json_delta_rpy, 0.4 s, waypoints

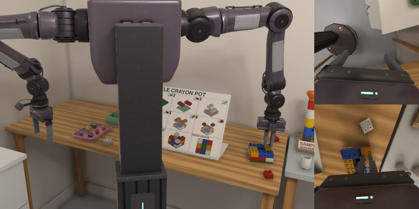R 136 -605 64, 0 1 -100, -32 -95 -1, 13. L 232 366 134, 0 0 -100, 82 57 0, 110. Base. Camera -1033 104 663, 94 -16 -31, -17 -99 1

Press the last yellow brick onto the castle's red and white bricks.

{"right": {"position": {"x": 0.2, "y": 1.7, "z": -10.8}, "rotation": {"roll": -0.2, "pitch": -0.1, "yaw": 0.0}}, "left": {"position": {"x": -0.2, "y": 1.5, "z": -0.5}, "rotation": {"roll": -0.1, "pitch": 0.0, "yaw": 0.0}}, "base": {"forward": 0.1, "left": -0.1, "turn_left": 0.0}}
